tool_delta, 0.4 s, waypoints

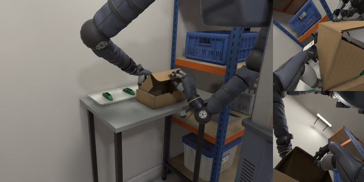R 166 257 940, -58 -13 80, 8 -99 -11, 0, tips 15 39 124, 24 54 125, 6 54 125, -10 43 56, -22 41 51. L 58 345 1039, 19 97 15, -75 24 -62, 70, tips 15 -4 124, 24 -89 125, 6 -89 125, -10 -40 66, -21 -39 60. Base. Camera 395, 0 33 95, 100 0 0

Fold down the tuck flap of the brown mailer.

R499474501510499500506t500496499i500504499m500504499r500499500l500500500 L504500501500501501501t503501500i503499500m500499500r500500500l500500500 B500500500
